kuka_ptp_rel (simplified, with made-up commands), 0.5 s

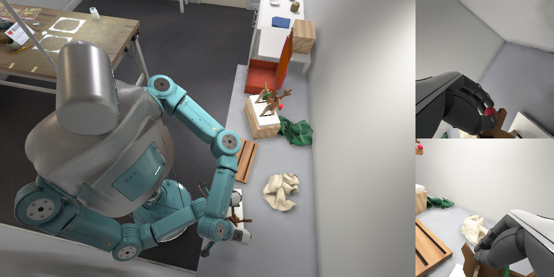R joints 38 -2 -65 75 -153 34 -141, 425 199 155, -8 53 -84, 83 51 24, 0, tips 14 39 124, 21 47 125, 4 47 125. L joints 74 5 -88 76 36 -98 85, 523 51 221, -10 22 -97, -94 -34 2, 12, tips 15 -33 124, 24 -61 126, 6 -59 125. Torso joints 442. Base. Camera 472 -92 1108, -28 42 -86, 82 58 1

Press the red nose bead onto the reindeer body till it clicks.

R: PTP_REL {A1 0.12, A2 -0.19, A3 -0.05, A4 -0.37, A5 0.08, A6 -0.15, A7 -0.05}
L: PTP_REL {A1 -0.21, A2 -0.09, A3 -0.09, A4 -0.27, A5 -0.17, A6 0.25, A7 0.02}
L: GRIP(0.0)
